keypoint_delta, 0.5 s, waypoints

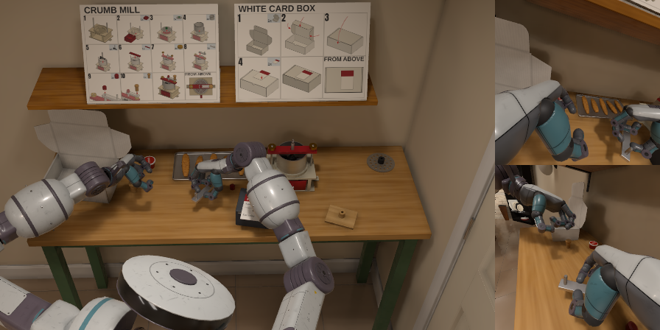R -150 1399 1316, -30 91 -29, -75 -3 66, 7, tips 24 37 133, 27 74 136, 9 56 78. L -315 1329 1323, 70 70 13, 19 -1 -98, 22, tips 24 -28 133, 25 -88 135, 9 -54 93. Base. Camera 2303, 0 69 72, 100 -1 0

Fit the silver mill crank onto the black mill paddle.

R478502502527499489530500466t502512495i502488494m500500500 L500500500501500495499500504t500500500i500500500m500500499 B500500500
